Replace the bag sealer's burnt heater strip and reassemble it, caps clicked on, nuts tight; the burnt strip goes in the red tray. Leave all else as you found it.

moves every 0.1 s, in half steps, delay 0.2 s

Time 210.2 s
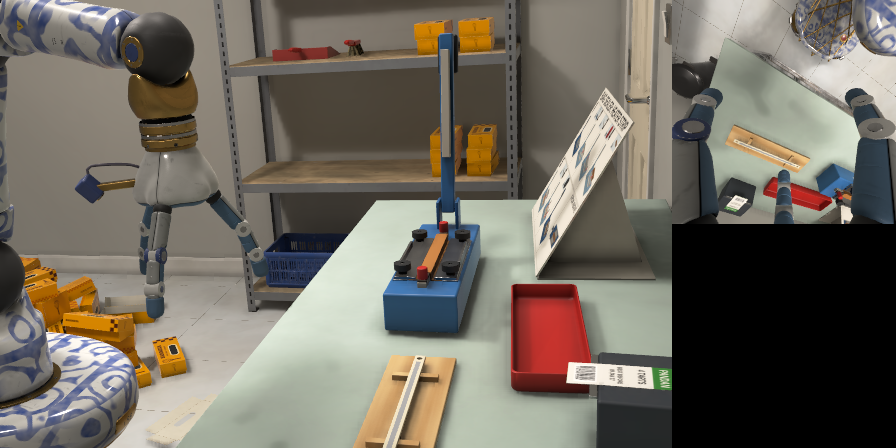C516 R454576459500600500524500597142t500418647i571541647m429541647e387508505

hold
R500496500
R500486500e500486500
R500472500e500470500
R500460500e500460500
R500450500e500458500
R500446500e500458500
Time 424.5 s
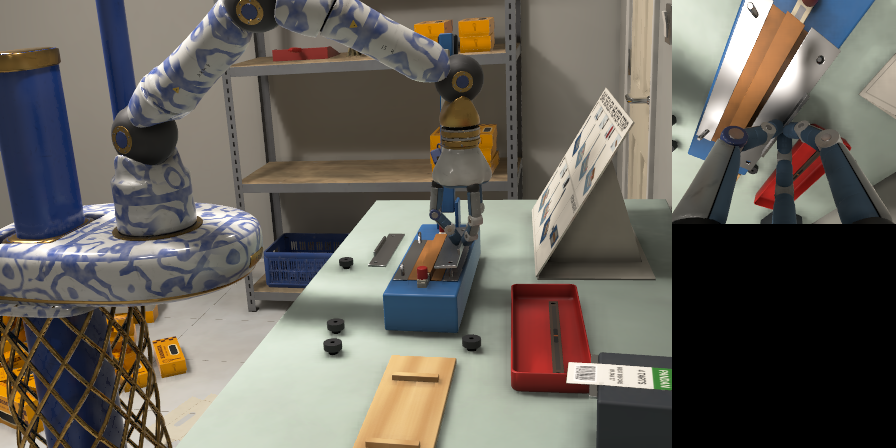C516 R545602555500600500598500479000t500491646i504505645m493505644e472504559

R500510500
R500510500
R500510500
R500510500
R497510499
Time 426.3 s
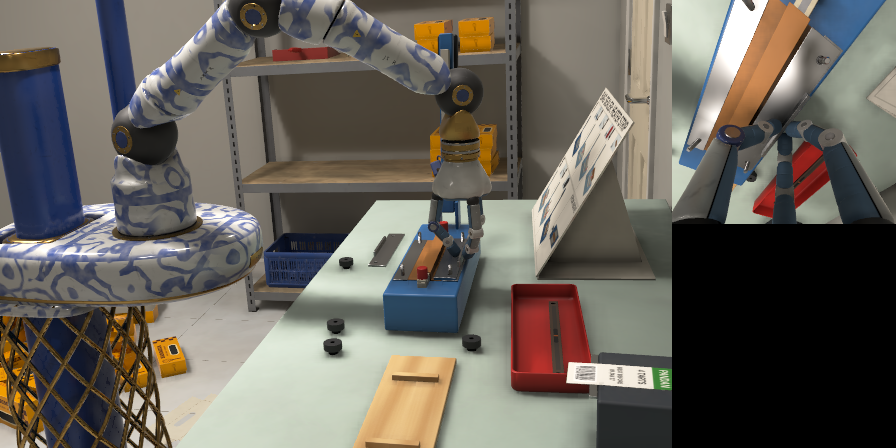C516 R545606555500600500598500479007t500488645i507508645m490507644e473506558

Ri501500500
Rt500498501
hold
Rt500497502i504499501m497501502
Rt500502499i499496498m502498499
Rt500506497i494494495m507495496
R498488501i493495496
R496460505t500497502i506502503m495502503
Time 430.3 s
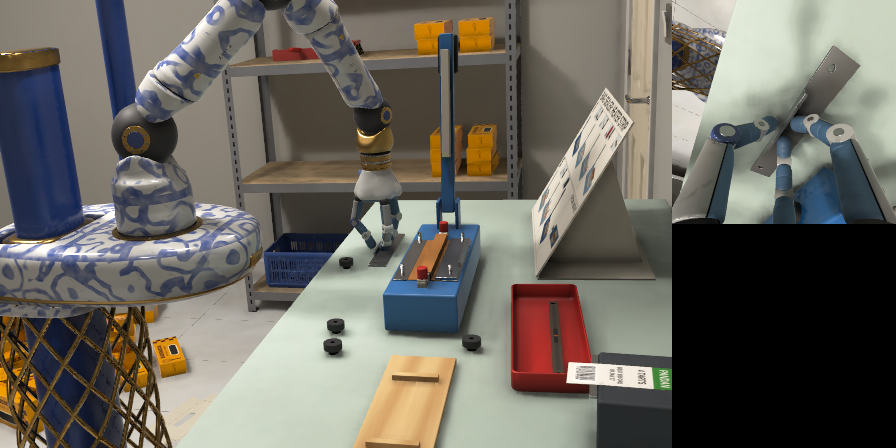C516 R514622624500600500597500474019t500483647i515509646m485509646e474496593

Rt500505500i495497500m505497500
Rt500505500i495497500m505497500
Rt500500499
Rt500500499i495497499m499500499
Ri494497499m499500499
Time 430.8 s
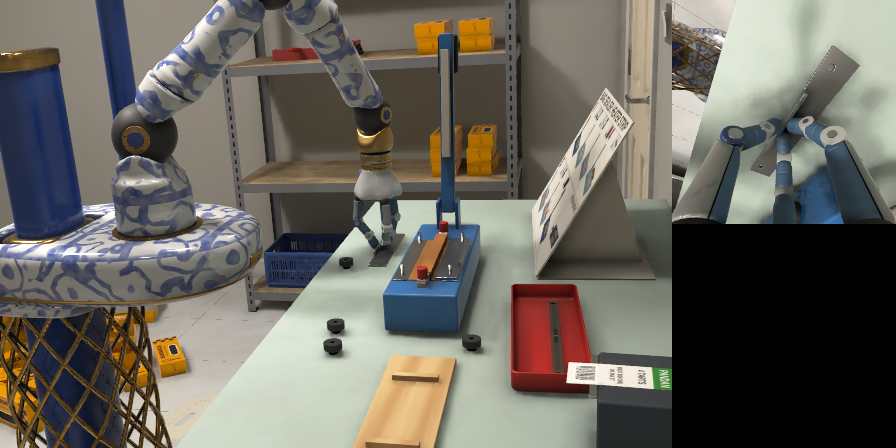C516 R514622624500600500597500474007t500489648i510506647m490506647e474496593

hold
Rt500504498i496497498m506497498
Rt500513494i488492491m516491491
Rt500520488i479487482m524486483
Rt500521487i477486480m524486481
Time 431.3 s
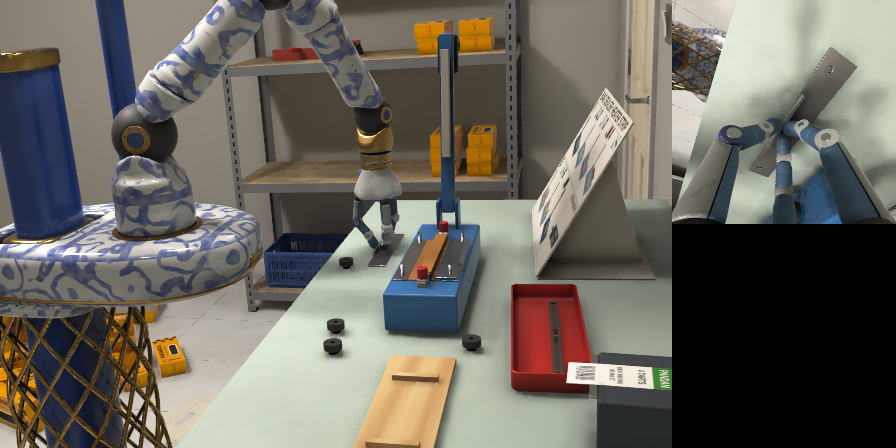C516 R514622624500600500597500474003t500488647i505504646m492505646e474497593

Ri477486481
hold
hold
R500470500
R500438500
R499412498
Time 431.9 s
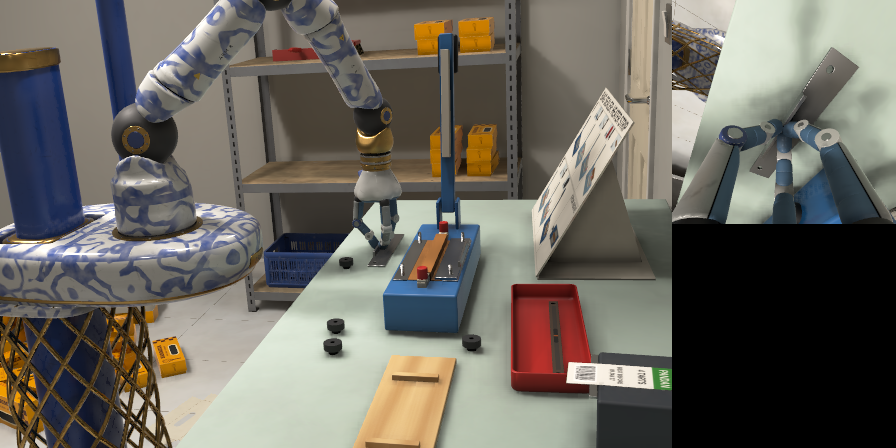C516 R514620624500600500597500474000t500490646i504504645m494504645e473495592

R500400493
R499416465
R497442430
R504470404
R511490393e483494452
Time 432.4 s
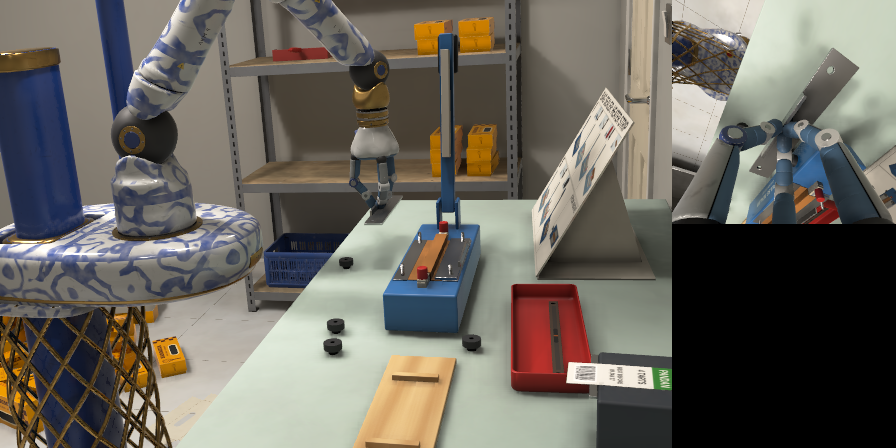C516 R514600619501600500597499474000t500490646i504504645m494504645e461486588

R516500389
R521500389
R522500390
R522500390
R522498390
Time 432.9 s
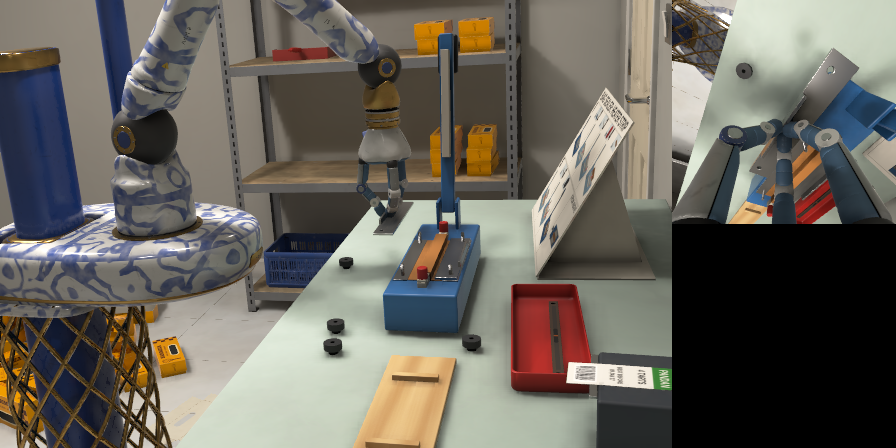C516 R518598587500600500597500474000t500490646i504504645m494504645e456485574

R518500395
R514506419
R510512446
R506508472
hold
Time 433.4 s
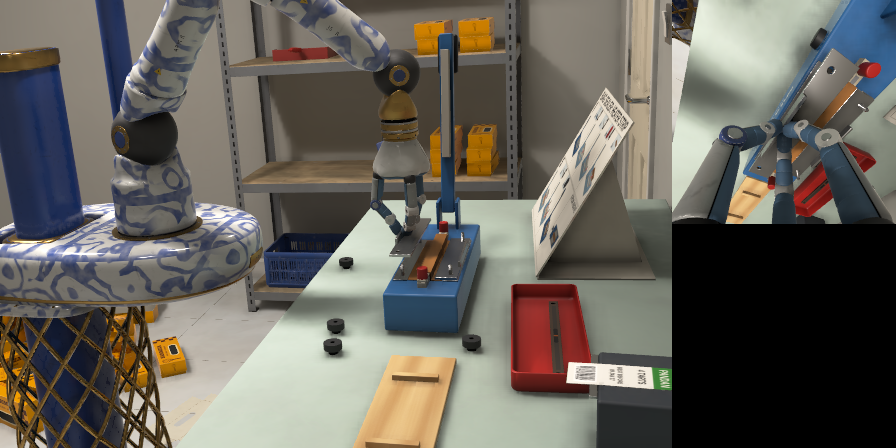C516 R523599563500600500597500474000t500490646i504504645m494504645e457489564

R500498500497498499500
hold
R500500500499500498500
hold
hold
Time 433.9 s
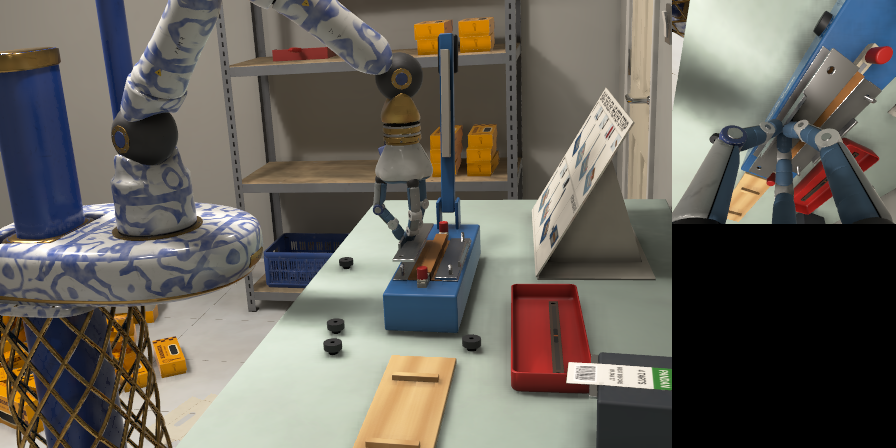C516 R523599562500600499597500475000t500490646i504504645m494504645e457489564

hold
R499504503
R499508503502498499500
R501510502
R500510500
R500510500
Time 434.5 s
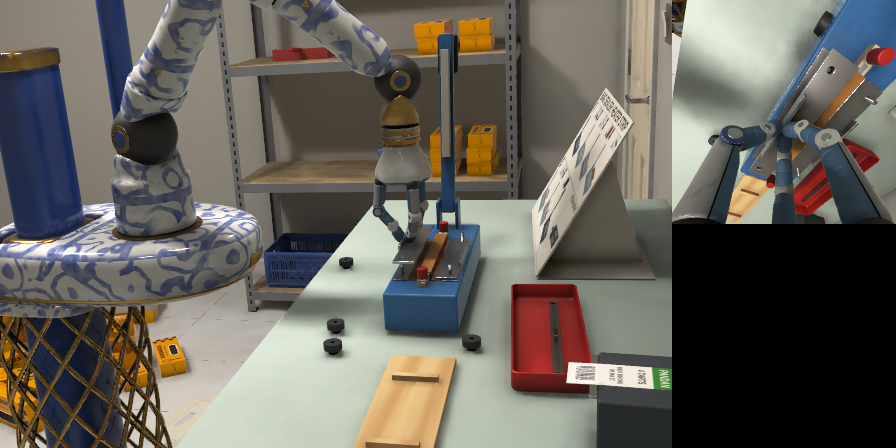C516 R523600562501600499597499475000t500490646i504504645m494504645e457489564

R498510501
R498510501
R500510500
R499510498
R499510498
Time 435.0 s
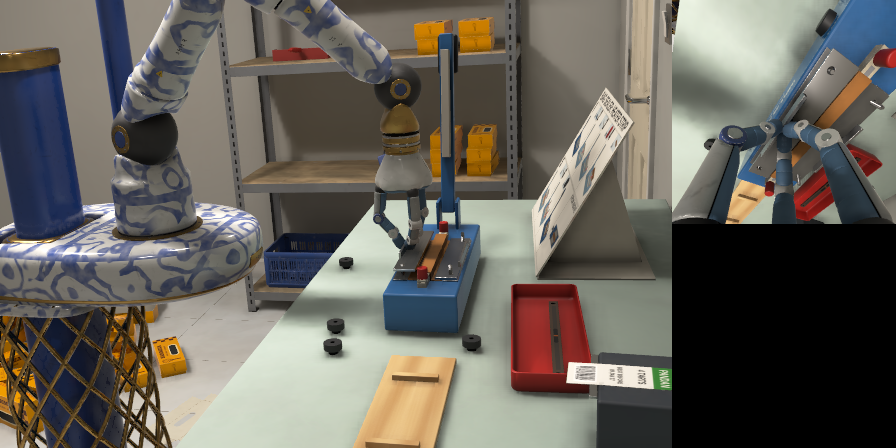C516 R523604562501600500597499476000t500490646i504504645m494504645e459490563

R500510500e503506491
R500510500
hold
R500498500
hold
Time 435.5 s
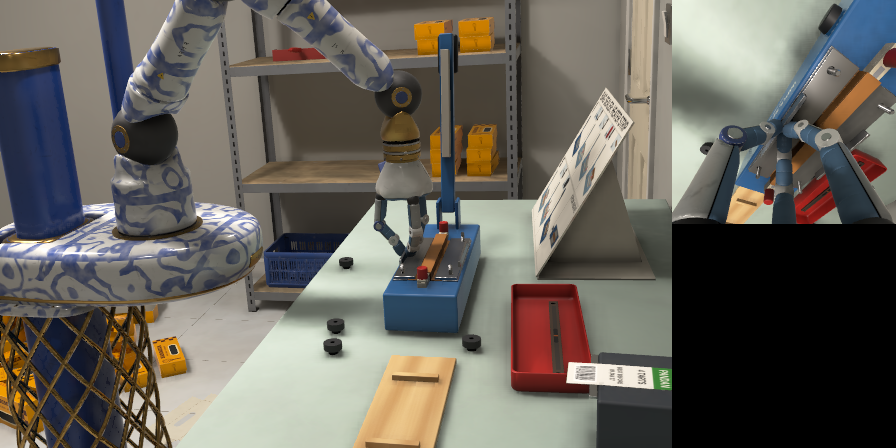C516 R523606562501600500597499476000t500490646i504504645m494504645e460491561

R500500500
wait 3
Rt500518490i480487484m521487484
Rt500508496i490494494m510494494
Rt500499500i500500501m500500501
Ri501501500m499500500
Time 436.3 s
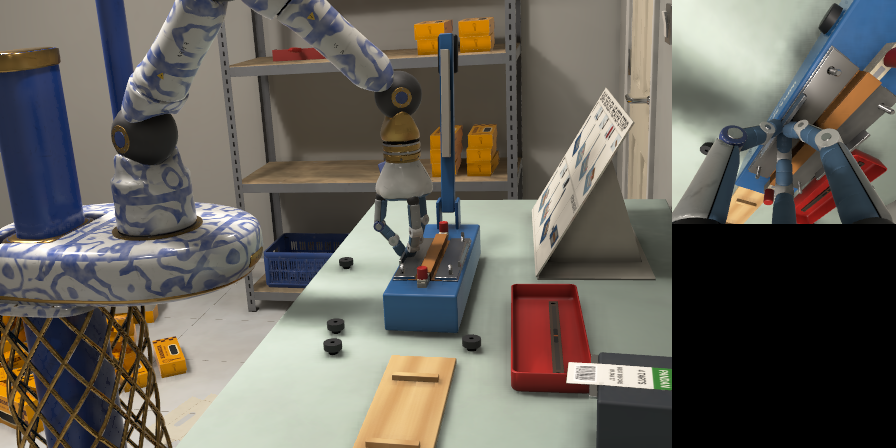C516 R523606562501600500597499476000t500489646i504504645m494504645e460491561

Rt500499499i501501499m499501499
Rt500499499i502501499m498501499
Rt500497500i503501500m497501500
Rt500496500i503501500
Rt500498500i503501500m498501500
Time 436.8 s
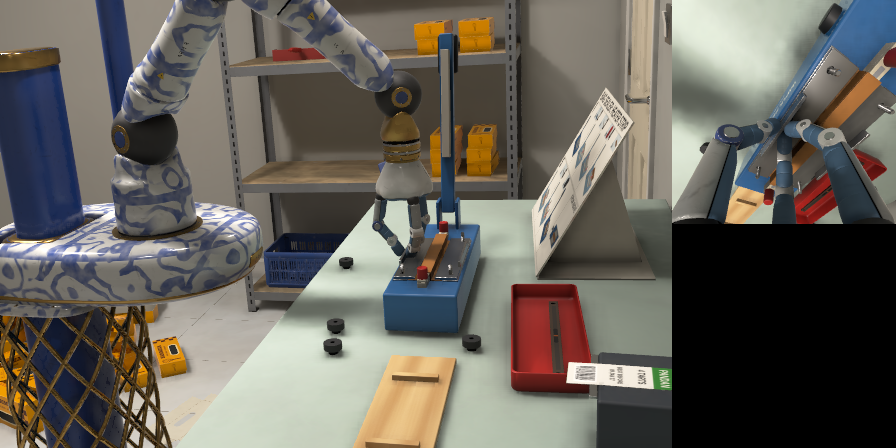C516 R523606562501600500597499476006t500486646i507506645m491506645e460491562

Rt500501500i503501500m498501500
Ri501500500
hold
hold
R499474503
R494452509t500498500i503502500m498501500
